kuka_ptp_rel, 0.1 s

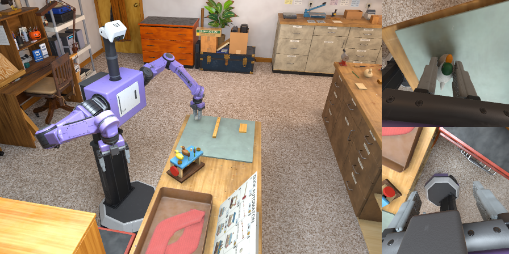R joints 145 85 58 99 -22 -147 109, 418 -481 334, 0 0 -100, -57 -82 0, 94. L joints 50 95 106 118 -76 -80 -52, 368 435 42, 0 0 -100, 98 -17 0, 29. Torso joints 801. Base. Camera 1115 -1151 1130, -37 74 -56, 89 45 -1

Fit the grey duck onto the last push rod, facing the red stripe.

R: PTP_REL {A1 -0.06, A2 -0.08, A3 -0.01, A4 -0.06, A5 -0.07, A6 0.12, A7 -0.10}
L: PTP_REL {A1 1.08, A2 -2.69, A3 0.64, A4 0.76, A5 0.35, A6 -3.09, A7 6.77}
L: GRIP(0.0)
